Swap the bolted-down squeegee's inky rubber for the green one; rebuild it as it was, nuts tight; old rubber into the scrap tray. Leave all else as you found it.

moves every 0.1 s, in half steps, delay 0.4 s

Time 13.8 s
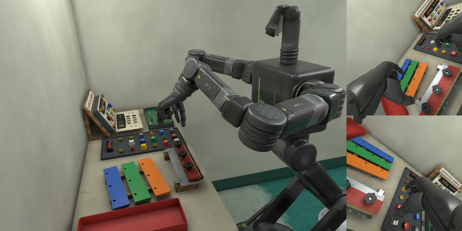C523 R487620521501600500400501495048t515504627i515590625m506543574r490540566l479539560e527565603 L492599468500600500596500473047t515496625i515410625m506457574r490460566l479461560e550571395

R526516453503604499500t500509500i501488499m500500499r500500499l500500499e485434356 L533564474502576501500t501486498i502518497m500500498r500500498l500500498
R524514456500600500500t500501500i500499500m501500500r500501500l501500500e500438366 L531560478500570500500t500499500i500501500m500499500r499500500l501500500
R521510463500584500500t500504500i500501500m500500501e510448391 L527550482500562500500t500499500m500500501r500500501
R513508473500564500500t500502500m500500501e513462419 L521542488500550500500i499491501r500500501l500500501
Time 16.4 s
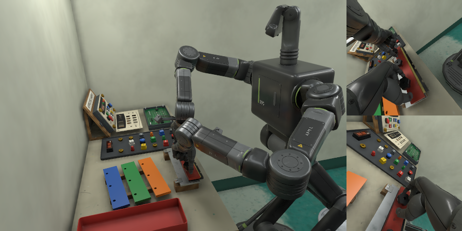C523 R495640503500600500480500598031t515515624i515578625m506543575r490540566l479539560e512554544 L505639458500600500520500402030t515485625i515422625m506457575r490460566l478461560e564599384

hold
R502494501t500505500i500495500 L502496501t500495500i500505500
R501486503 L502488501
R501480503 L502480501t500495500i500505500
R503478504499498502500t500504500i500496500 L501476503t500495500i500505500
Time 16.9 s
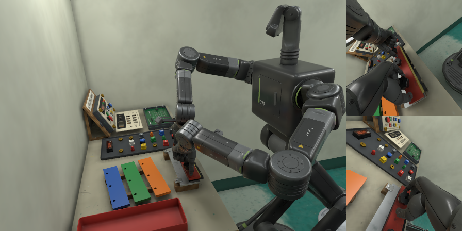C523 R495640503500600500480500598031t515515624i515578625m506543575r490540566l479539560e511555544 L505640458500600500520500402031t515485624i515422625m506457575r490460566l478461560e565600384

R504484502i500496500 Lt500496500i500505500
R502492501500496500500t500504500i500496500 L502492501499498502500t500496500i499500500
R502498501500496500500t500504500i500501500 L502496501500494500500t500495500i500499500
R503500499500492500500t500504500 L503496499500490500500
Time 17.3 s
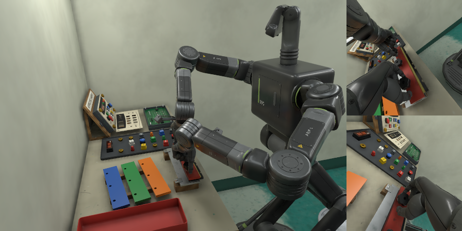C523 R495638503500600500480500598024t515520624i515573625m506543575r490540566l479539560e511554545 L505638458500600500520500402024t515480625i515426625m506457575r490460566l478461560e564599384

R502498501500484500500t500507498i501491498m500500499r500500499l500500499 L502498501500484500500t500498500
R501498503500470500500t501521494i503474493m500500497r500500497l500500498 L501498503500472500500t501485496i502518496m500500498r500500498l501500499
R501498503500442500500t503529490i505466488l500500497e506478514 L501498503498444499500t503469488i504534488m500500497r500500497l501500497
R502498501500418500500m500500497r500500497 L504498502498418499500t505458480i506543480m500500497r500500497e526516484
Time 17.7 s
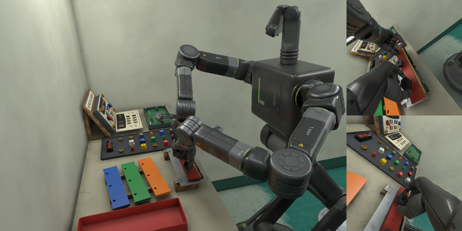C523 R495637503500600500477500597020t515523624i515573625m506543575r490540566l479539560e512553545 L505637458500600500523500403019t515475625i515426626m506457575r490460566l478461560e564598384

R503496499500424500500t502530489m500500497r500500497l501500497 L502496501499424502500t506459480i507540481m500500497r500500497l501500497e521528493
R503496499500456500500m500500497r500500497 L502496501502454501500t506459480i508542481m500500497r500500497
Rt501531488i506467487m500500497r500500497l501501498 Li506542480m500500497r500500497l501500498
Rt502535485i507463484m500500497r500500497l500500498 Lt509459480m500500497r500500497l500500498
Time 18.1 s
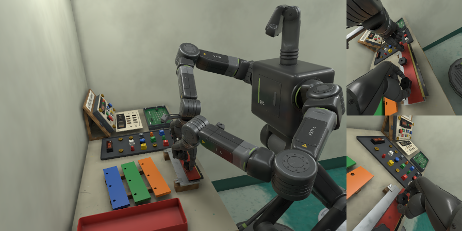C523 R495637503500600500452500588016t516526624i515569625m506543572r490540564l479539557e512551547 L505637459501600499547499412014t514472624i514429625m506457572r490460564l479461558e567598382

Rt502539482i508459480m500500497l500500498
R500498500497490501500t501536484i507462483m500500497r499501498l500500498 Lt508462482i505539483m500500497r500499497l500500498
R500498500498448499500t501531488i506466487m500500497r499501498 Lt508467486i504534487m500500497l500499498
R499498502500402500500t500527490i505470489m500501498l500501499 Lt507471488i503530489m500500497
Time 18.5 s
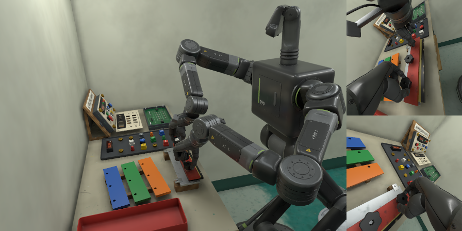C523 R496637503500600500430500571015t517527624i514569625m506543568r491540560l480540554e513548551 L505637459500600500570500428013t512471624i516429625m506457568r490460561l479461555e570602381

R502498501500374500500t501524492i504473491r500501499l500501499e512504611 Lt507474490i503528491m500499498r499499499l500499499
R502498501498368499500t501522493i505475492m500501499e516532638 L500498500500496500500t506476491i504526492l500499499
R502498501498368499500t501521493i505476492m500501499r500502499l500501499 L500498500500486500500t505477492i504524493m500499499r500499499
R502498501497370501500t501520494i504477493 L504498502500470500500t503478493i502523493r500499499l500499499
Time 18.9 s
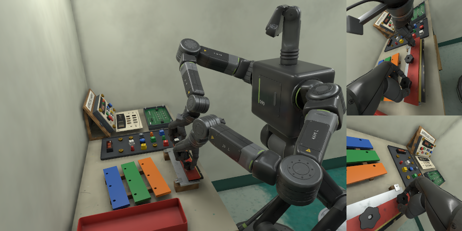C523 R495637503501600500417500555015t515527624i515570625m507544564r490540558l479540552e513547553 L505637459500600500570500428013t513472624i516429625m506457565r490460558l479460552e569602381

R503498499499380502500i502478493e538496586 L504498502498444499500t503478493i502522494e496522513
R504498500500394500500t502520495i502479494r500501499 L502498501498420499500t503479493i502521494r500498499
R505498498500410500500t501519494e522452504 L503498499500416500500i503520495
R504498500498432499500t501519495i503479494 L503496499499432502500t503479494
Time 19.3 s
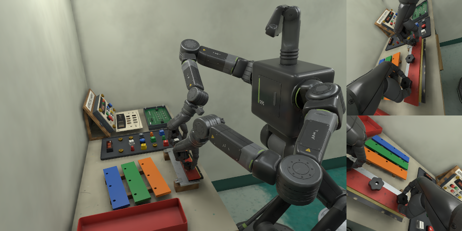C523 R495637503501600500404501472017t514526624i517569625m506545563r490542557l478541551e516550577 L505637459500600500574500432015t516473624i516430625m506455563r490459557l478459551e570602381

R503498499498452499500t501518495e508448466 L503498499499452502500t503480494
R503498499500464500500t502518495i502479494e502474479 L500498500500462500500t503479494
R503498499500466500500e497510505 L503498499500464500500
R504498497500464500500t501515496i502483495 L502498501498464499500
